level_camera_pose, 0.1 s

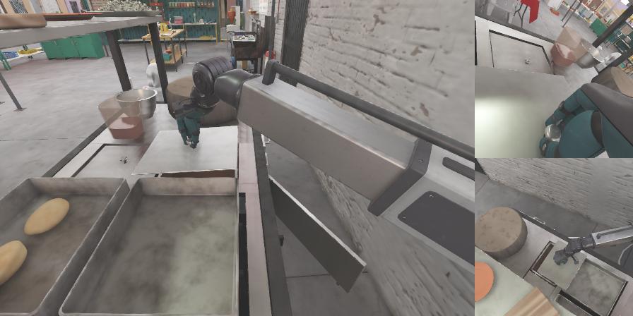R -137 319 540, 0 100 -2, -68 1 74, 12, tips 17 35 122, 21 64 123, 4 59 123, -12 72 120, -28 75 107. Camera 1443, 0 57 82, 100 1 0
R466580385500600498432501574012t500500500i500500500m500500500r500500500l500500500

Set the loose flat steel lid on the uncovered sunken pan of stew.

R466581398500600499433501574000t500512496i500497499m501491496
